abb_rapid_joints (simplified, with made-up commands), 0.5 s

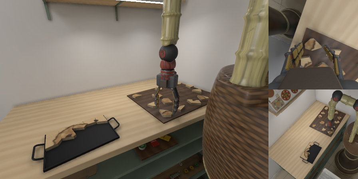R joints -35 28 40 110 -2 2 -106, 351 225 47, 0 0 -100, 60 80 0, 83. Torso joints 410. Base. Camera -232 392 385, 93 -1 -36, -3 -100 -5
MoveAbsJ [-35.0,27.6,39.7,109.9,-2.0,2.4,-106.4], v10, fine, tool0;
g_MoveTo 83.5;
Set_torso [410.3];
Set_base [0.0,0.0,0.0];

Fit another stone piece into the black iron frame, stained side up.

MoveAbsJ [-35.0,30.8,37.7,110.4,-3.2,0.9,-105.1], v30, fine, tool0;
g_MoveTo 65.5;
Set_base [0.2,-0.1,0.0];
